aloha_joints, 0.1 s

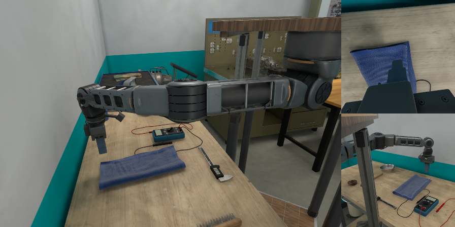R joints 33 94 100 61 81 84 125, 640 -605 89, -1 1 -100, -63 -78 -1, 0. Torso joints 334. Camera 1051 -25 530, -77 -49 -41, -53 85 -3
[0.573, 1.635, 1.747, 1.071, 1.422, 1.460, 2.190, 0.00, 0.334]

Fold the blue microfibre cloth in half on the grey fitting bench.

[0.587, 1.625, 1.752, 1.031, 1.431, 1.453, 2.214, 0.00, 0.334]
